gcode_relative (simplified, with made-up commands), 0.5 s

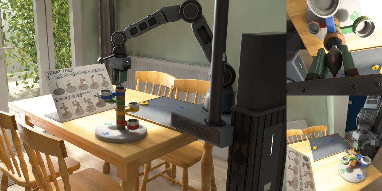R 380 342 279, 1 1 -100, 99 15 1, 29. Base. Camera -903 1136 592, 78 -57 -25, -59 -81 0

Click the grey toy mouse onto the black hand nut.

G91 G1 X0.5 Y0.9 Z-11.2 A0.0 B0.0 C0.0 S18.9
